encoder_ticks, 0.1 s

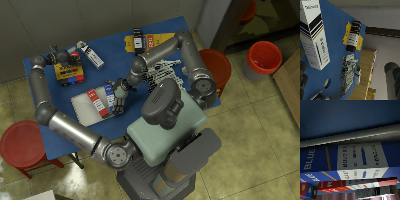R joints 71 30 -81 127 -66 -28 17, 407 60 40, 21 52 -83, -93 37 0, 126, tips 0 -93 134, 23 90 137, 0 89 137, -23 89 137. L joints 96 26 -135 57 34 64 -79, 670 54 145, -14 -90 -41, -7 -40 91, 126, tips 0 76 145, 23 -74 147, 0 -74 147, -23 -74 147. Torso joints 597. Base. Camera -150 330 1734, 23 -24 -94, -61 -79 5
2853,2387,1121,3498,1297,1730,2240,126,0,-93,134,23,90,137,0,89,137,-23,89,137,3141,2347,512,2697,2432,2780,1144,126,0,76,145,23,-74,147,0,-74,147,-23,-74,147,597,0,0,2048

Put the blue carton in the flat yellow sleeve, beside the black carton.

2853,2388,1121,3497,1298,1730,2239,126,0,-85,138,23,86,138,0,86,138,-23,85,139,3140,2347,512,2696,2432,2780,1144,126,0,76,145,23,-74,147,0,-74,147,-23,-74,147,597,0,0,2048
